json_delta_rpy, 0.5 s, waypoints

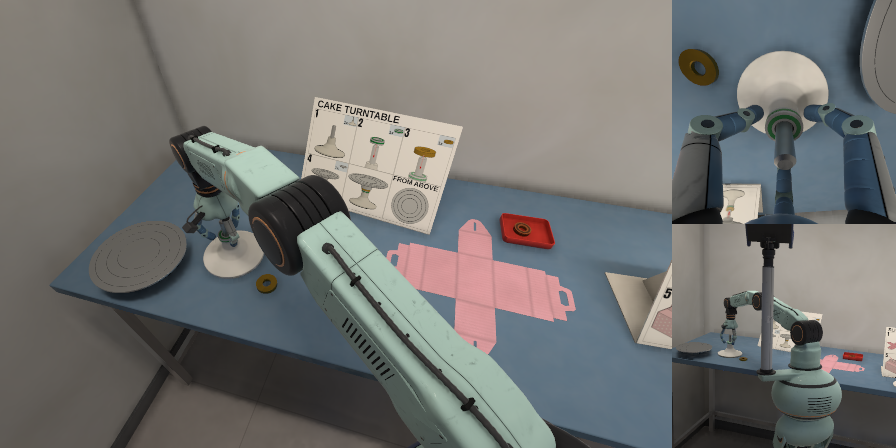R 655 255 90, 2 1 -100, 94 35 3, 54, tips 0 -35 146, 30 17 146, -30 18 146. Base. Head -20 47. Camera 44 183 708, 64 -23 -73, -34 -94 0

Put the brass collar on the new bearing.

{"arm": {"position": {"x": 0.2, "y": 0.0, "z": 33.8}, "thumb": {"thumb_x": 0.0, "thumb_y": -0.1, "thumb_z": 0.4}, "index": {"index_x": 0.1, "index_y": 0.2, "index_z": -0.1}, "middle": {"middle_x": 0.4, "middle_y": -0.1, "middle_z": -0.1}}, "base": {"forward": -0.2, "left": 0.0, "turn_left": 0.0}, "head": {"pan": 0.1, "tilt": -0.1}}
